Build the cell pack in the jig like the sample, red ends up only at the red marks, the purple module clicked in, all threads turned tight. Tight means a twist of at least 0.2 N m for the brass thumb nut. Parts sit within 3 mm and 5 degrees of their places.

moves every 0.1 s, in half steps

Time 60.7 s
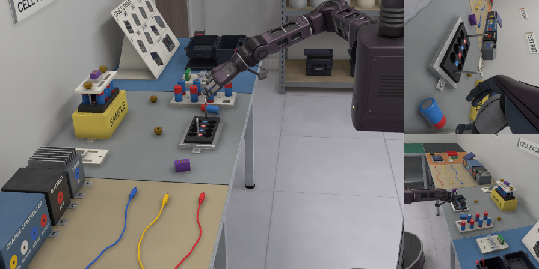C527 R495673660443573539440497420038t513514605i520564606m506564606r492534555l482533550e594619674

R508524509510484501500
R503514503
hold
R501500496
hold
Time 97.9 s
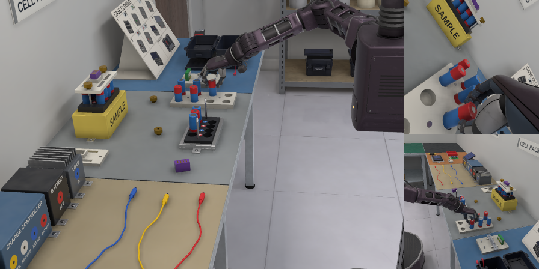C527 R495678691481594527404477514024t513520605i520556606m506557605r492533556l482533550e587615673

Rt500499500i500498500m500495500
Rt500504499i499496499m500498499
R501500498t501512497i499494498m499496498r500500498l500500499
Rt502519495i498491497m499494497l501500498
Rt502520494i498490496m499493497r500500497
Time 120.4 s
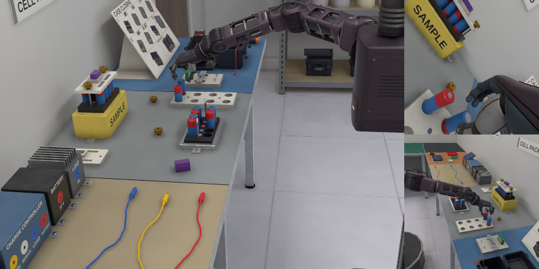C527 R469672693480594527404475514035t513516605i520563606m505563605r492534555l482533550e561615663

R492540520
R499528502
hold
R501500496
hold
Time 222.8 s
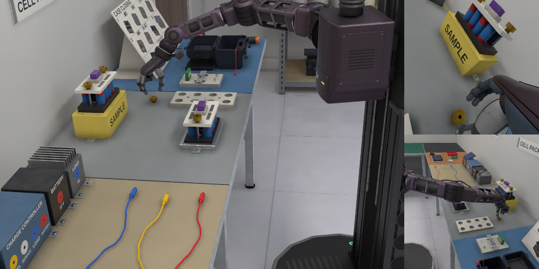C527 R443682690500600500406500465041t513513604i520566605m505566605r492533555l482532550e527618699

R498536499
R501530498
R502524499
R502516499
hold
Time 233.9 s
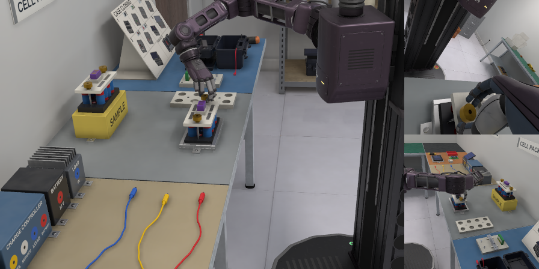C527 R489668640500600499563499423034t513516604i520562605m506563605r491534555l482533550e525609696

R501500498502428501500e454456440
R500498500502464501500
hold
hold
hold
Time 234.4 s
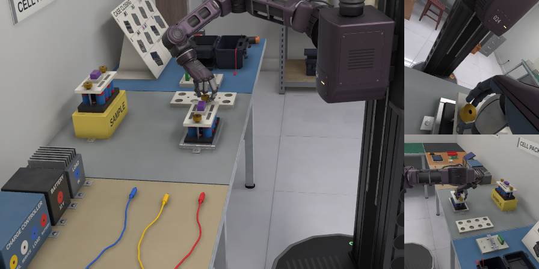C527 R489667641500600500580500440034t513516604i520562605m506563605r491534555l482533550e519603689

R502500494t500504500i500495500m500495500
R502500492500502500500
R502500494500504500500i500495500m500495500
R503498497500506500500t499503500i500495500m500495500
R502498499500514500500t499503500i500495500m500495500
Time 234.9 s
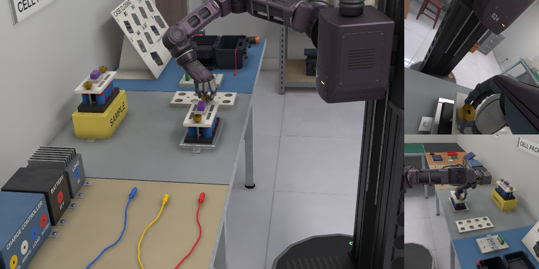C527 R489668640500600500578500437024t513520604i520556605m505556605r491534555l482533550e519603689

R502498499500528500500t500499500i500495500m500495500e516494517
R501500498499562502500t500501500i500499500m500499500
R501500498501596502500t501509498i499496499m500496498l500500499e561514567
R500500500500616500500t502518495i499493497m499493496r500500498l501500498
R502498501500622500500t503523492i498489496m499490495
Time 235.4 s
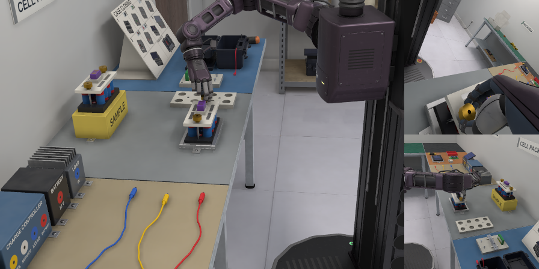C527 R489668640500600500522500403020t511522604i520555605m505554605r492534554l482533549e529605699

R502498501500614500500t504521493r500500498l501500498e571510555
R502498499499610502500i498487496m500489496r500500498l501500498
R502498499499602502500r500500498
R503498497498594501500t504520494r500500498l500500498e535502521
R503498497498588499500r500500498l500500498e524522518
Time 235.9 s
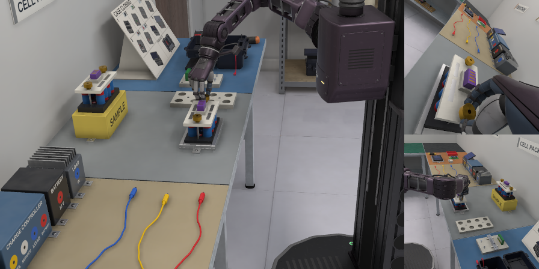C527 R489668640500600500440500420019t511522604i520554605m506554605r492534551l483533547e542605708

R502498499500592500500
R502498499502598501500t506521493i498488496r500500498l500500498
R503498497501606502500
R503498497499614502500
R503498497500620500500r500501498l500501499e416468433
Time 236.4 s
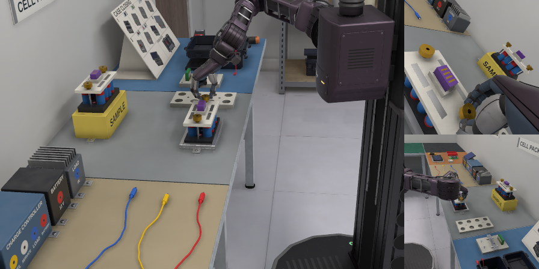C527 R489668640501600499400501494019t511523604i520555605m506555605r492534549l482533544e537608706

R502498492500622500500e399410392
R504498495502622501500e405362354
R502496499504624501500e424366337
R502496499504626499500t507520494m499487495r500501499l500501499e447394339
R502498499504626499500e465420347
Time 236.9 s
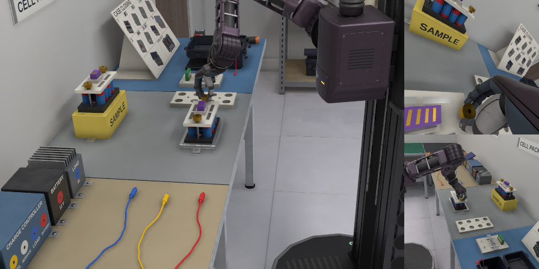C527 R489668640500600499443501582019t512523604i520555605m505555605r492535547l482535543e517583675

R501496498502624499500e479448377
R501496498502624501500e482480409
R499496496502604501500m500490496
R499498496502560499500
hold
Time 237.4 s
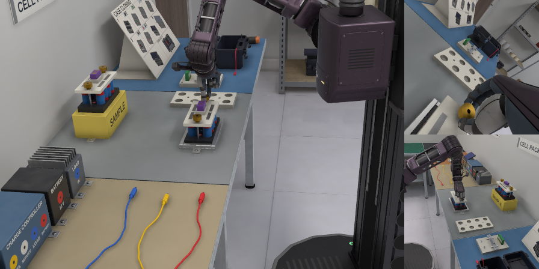C527 R490668640500600500518500598019t514522604i520555605m505554605r492536547l482535543e513578656

hold
hold
R501496498500496500500t501512497i499492498m500494498
R499496498500486500500t500501500i500499500m500499500
R499498498500452500500t500498500i500502500m500502500
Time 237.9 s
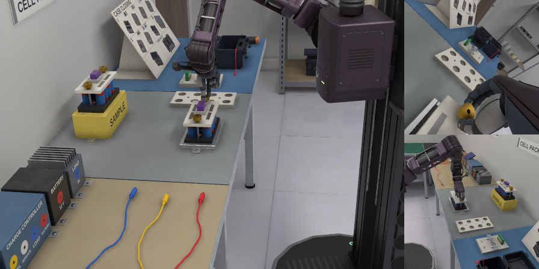C527 R490668640500600499515501599021t514522605i520556606m506554606r492536547l482535543e513578656

R499498498502414501500t500496500i500504500m500504500
R501498498502392501500t500493499i500506499m500508499r500500501l500500501
R501498498500386500500t499495500m500508499r500499503l500499503e524494560
R501498498500386500500t499498500m500505500r500497504e528512588
R501498498499386502500i500501500r500499505l501498505e535528611
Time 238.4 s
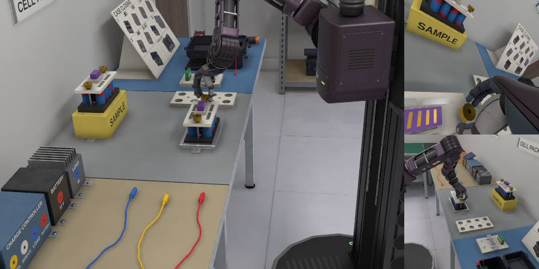C527 R489668640501600500430501571035t513516604i520562605m506563605r492534550l481534545e518576667

R501498498499386502500m500499500l500500503e544542622
R501498496499386502500r500500502e558558633
R501500496500386500500r500500502l500500501e572580639
R501500498500386500500r500500503l501499502e584594630
R500500500499388502500e583590605
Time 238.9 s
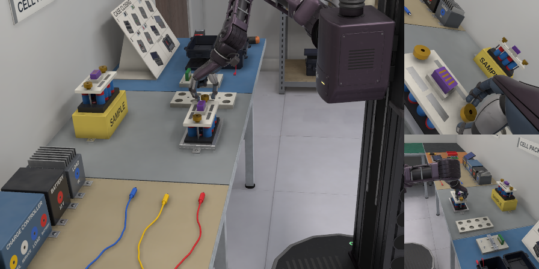C527 R489668640501600500401501483034t513516604i520562605m506562605r492534555l482533549e532591698

R502500501499392502500e567560569
R500500500500402500500
R498498499500414500500e517506512
R496498499499422502500e509520511
R498500499499422502500e501542511
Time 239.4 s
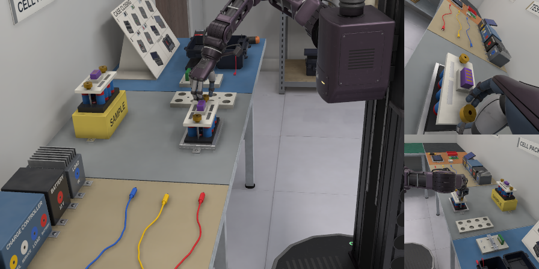C527 R489668640500600500440500420034t513516604i520562605m506562605r492534556l482533550e541599707

R501500498500420500500e490552505
R501500496500414500500e476550495
R503500497500402500500
R503500497498392499500
R501498496498386499500
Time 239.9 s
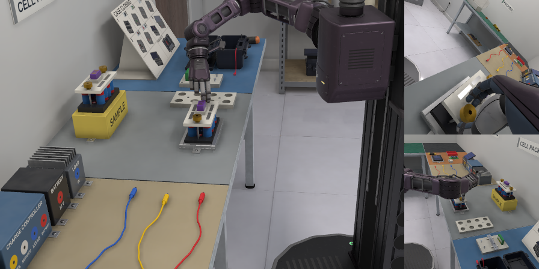C527 R489668640500600500514500401034t513516604i520562605m506562605r492534556l482533550e534608704

R501498496498386499500e430498441
R501498496500394500500
R503498497499402502500e441470434
R502500499500428500500e458464445
R502498501502464501500
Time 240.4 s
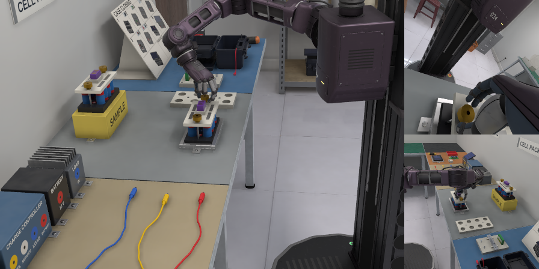C527 R489668640501600499579499439034t513516604i520562605m506562605r492534556l482533550e520605690

R502500501502490501500
hold
hold
Rt500505500i500496500m500495500
R501498498500502500500
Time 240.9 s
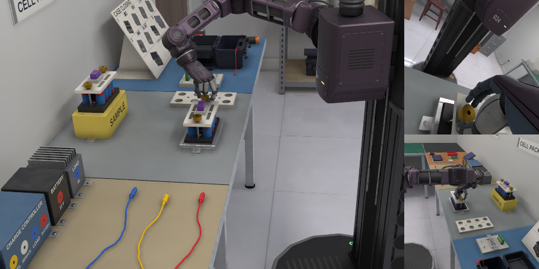C527 R489668640500600500580500440030t513518604i520561605m506560605r492534556l482533550e519604688

R501498498500504500500i500496500
R501498498500508500500t500499500i500496500m500495500
R502500499500514500500i500496500m500495500
R502500499500528500500i500496500m500495500e516494517
R502500499502562501500i500496500m500495500
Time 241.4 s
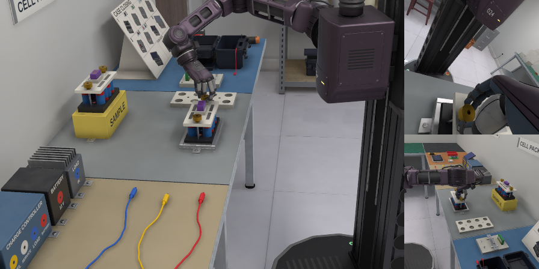C527 R489668640500600500570499429024t513518605i520555605m506554606r492534556l482533550e520604690

R502500501502596501500i500496500m500501500e560508564
R502498501499618502500e579520578
R500498500499620502500t501509498i499497499m499495498r500500499
R498498499499616502500t501517496i498493498m499490497r500500497l500500498e571512555
R498498499500610500500t502523493i498490496m499486494
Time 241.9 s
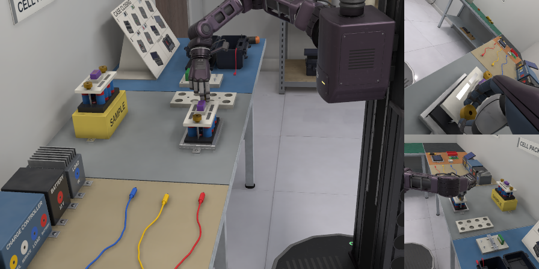C527 R489668640500600501484501401020t513522604i520553605m505555606r492534554l482533549e535606705

R498498499499602502500t501520494
R498498499498594501500i498488496m500485494r500500498l501500498e535506521
R500498500498590501500i498489496r500500498e524524516
R500500500500594500500r500500498l501500498e508538509
R500498500502602501500i498490497r500500498l500500498
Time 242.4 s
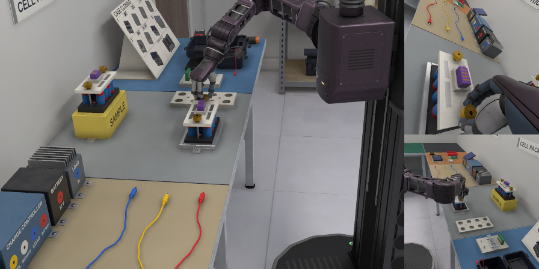C527 R489668640501600500424501435018t513523604i521552605m506555606r492534551l483533546e543609709

R500498500501610502500
R500498500501618502500r499500498l500500498
R501498498499618502500e419468438
R503500497499610502500e410408410
R502498499502604501500r500501499l500501499e416366378
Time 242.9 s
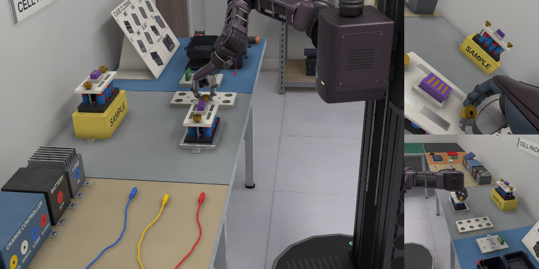C527 R489668640500600498405501530018t512523604i521552605m506556606r491534549l482533544e528604698

R503498503504610499500e427362354
R503498503504618499500e445392351
R506498502504622501500e460422362
R506498500502626501500r500501499l500501499e474440367
R506498500502624499500e481462390
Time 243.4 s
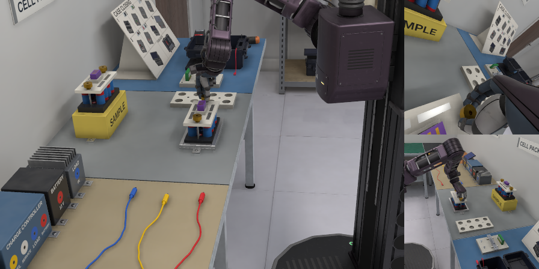C527 R489668640500600499473501596018t514523604i521552605m506555606r492535548l482534543e515579665

R505498497500618500500
R506498495500580500500
hold
hold
hold
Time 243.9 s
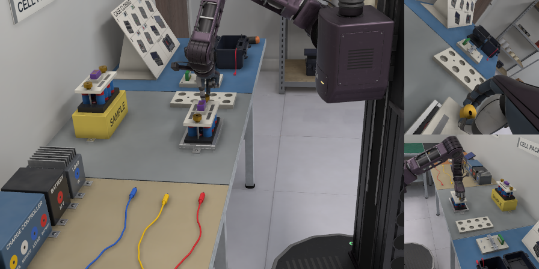C527 R489668641499600500518500598018t514522604i521552605m506555606r492535547l482535543e513579657

R504498495501496498500t500510497i499495498m499492497
R504498495501486498500t500499500i500499500m500499500e504492495
R503498497500452500500t500498500i500502500m500502500
R505498497500416500500t499496500i500504500m500504500
R503498497500392500500t499493500i500509499m500509499r500500501l500500501e519484539
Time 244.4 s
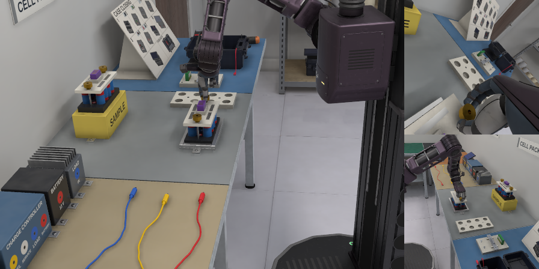C527 R489668640500600500481500598025t514519604i521556606m506558606r492535547l482535543e515576658

R501500498500386500500t498493500i499509499l500498504e522496563
R501500498500384500500t499498500i499506500m500504499r500499505l500499504e526512587
R501498498499386502500i499502500r500499504e534528609
R501496496499386502500m499498499l501499503e546542625
R501498498499386502500m499499500r500500502e560558633
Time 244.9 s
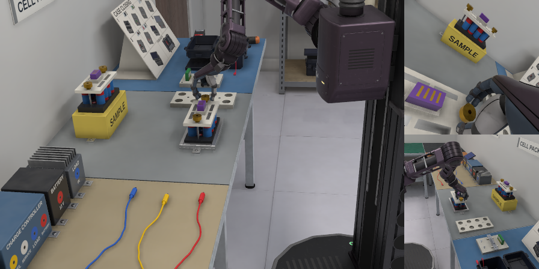C527 R489668640501600500408501540034t513516604i520563605m505563605r492534552l482533548e522580679

R501500498499386502500i500499500l501499502e575578638
R501500498499386502500r500500502e584594628
R500500500499390502500l500500501e582594602
R499500502500392500500r500500502l500500501e566560566
R498500501500402500500
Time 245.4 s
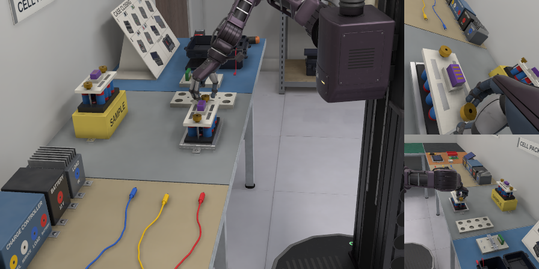C527 R490668640501600500414501450034t513516604i520562605m505563605r492534555l482532549e539598705

R497498497499414502500e519504512
R497498497499422502500e509520511
R498498499500422500500e499544510
R498498499500418500500e488554505
R501500496498412499500
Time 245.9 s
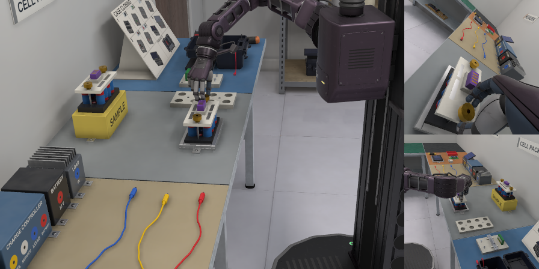C527 R489668640500600501464501407034t513516604i520562605m505563605r492534555l482532550e540604707

R503500497500400500500
R504498495499392502500
R502498494498386501500
R501500496498388499500e433504444
R501500496500392500500
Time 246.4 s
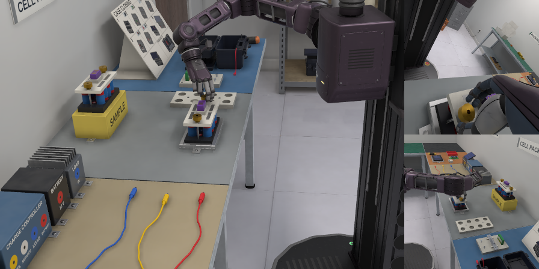C527 R489668640500600499551499414034t513516604i520562605m505563605r492534555l482532550e527609699

R503500497502402501500e441466432
R502500499502434501500e460458446
R502496501502468501500
hold
hold
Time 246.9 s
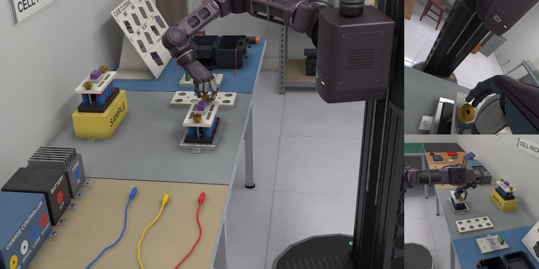C527 R489668640500600500580500440034t513516604i520562605m505563605r492534555l482532550e519604688

hold
R501500498500502500500t499504500i500496500m500495500
hold
R502500499500504500500i500496500m500495500
R502500499500508500500t500503500i500496500m500495500
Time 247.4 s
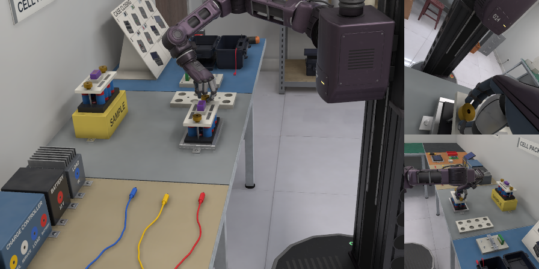C527 R489668640500600500579500439026t512520604i520558605m505558605r492534555l482532550e519604688

R502498499500514500500t500503500i500496500m500495500
R502498499500526500500t500498500i500496500m500495500
R502500499500560500500i500496500m500499500
R502500499502596501500t501504500i499499500m500498499
R502500501500618500500t502514497i499495498m500494497r500500498l500501499e574516573
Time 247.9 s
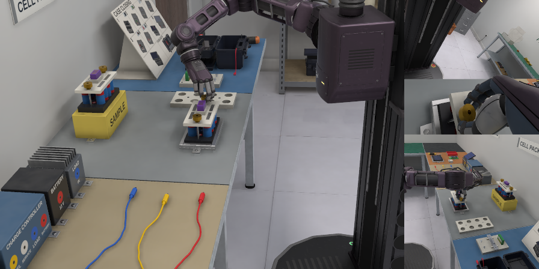C527 R489668640500600501542501409023t512520604i520555605m505555606r492534555l482532550e525604696

R500498500499622502500t502522494i498492497m500490496l501500498
R500498500499616502500t503522493i498490496m500489495r500500498e576508559
R501498498499608502500i498488497m500488495r500500498l501500498
R501498498499600502500r500500498l500500498e546500529
R502498499500594500500r500500498l500500498e533510521
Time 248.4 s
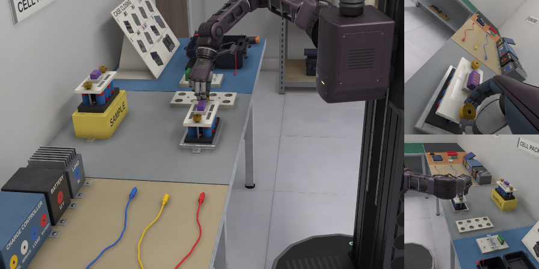C527 R489668640500600501453501412020t512522604i520554605m506554605r492534552l483533547e540605708

R503498497498590499500m499488495r500500498l500500498e523524515
R502498499500594500500
R502498499499600502500t504521493i498489496r500500498l500501498
R501498498501606502500
R501498498499614502500r500500498
